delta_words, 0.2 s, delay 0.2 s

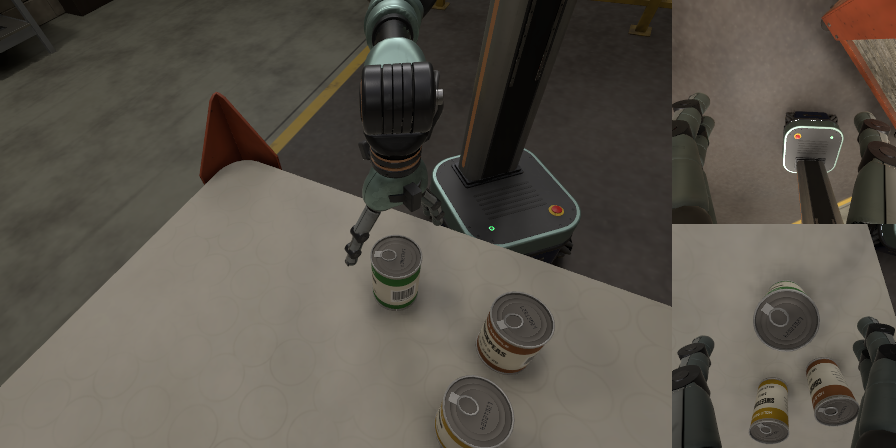R 37 468 345, 0 100 0, 87 0 49, 126, tips 0 -75 146, 12 74 147, -12 74 147. L 884 415 382, 0 100 0, -97 0 -25, 126, tips 0 75 145, 12 -74 147, -12 -74 147. Camera 1322, -8 78 62, 99 11 0

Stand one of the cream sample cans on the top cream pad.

R left 1 down 33 near 1 close 5t500505500i500495500m500495500 L down 1
